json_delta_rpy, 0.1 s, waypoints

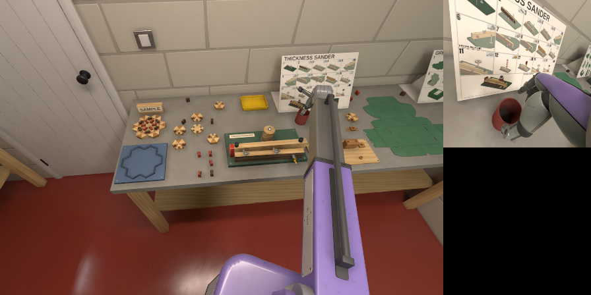R 941 47 94, 7 20 -98, 94 -35 0, 45, tips 15 4 122, 15 92 122, 7 37 86, -9 31 78, -18 33 70. Base. Camera 27 196 828, 57 20 -80, 33 -94 0

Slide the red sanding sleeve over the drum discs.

{"arm": {"position": {"x": -1.0, "y": 0.2, "z": -14.0}, "thumb": {"thumb_x": 0.1, "thumb_y": -0.2, "thumb_z": 0.0}, "index": {"index_x": -0.1, "index_y": 0.0, "index_z": 0.6}, "middle": {"middle_x": 0.0, "middle_y": -0.3, "middle_z": -0.5}, "ring": {"ring_x": 0.2, "ring_y": -0.5, "ring_z": -0.3}, "little": {"little_x": 0.4, "little_y": 0.3, "little_z": 0.6}}, "base": {"forward": -0.1, "left": 0.1, "turn_left": 0.0}}
